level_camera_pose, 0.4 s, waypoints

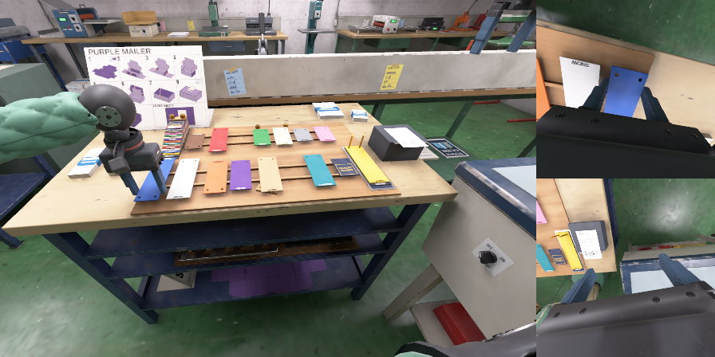R 567 92 609, 0 100 0, 97 0 24, 110. L -304 368 391, 0 100 -1, -99 0 -10, 57. Camera 400, 0 65 76, 100 0 0
R642523402500600500597500524110 L424592348500600499401500490057

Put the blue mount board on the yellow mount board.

L430578349500600500402500479053
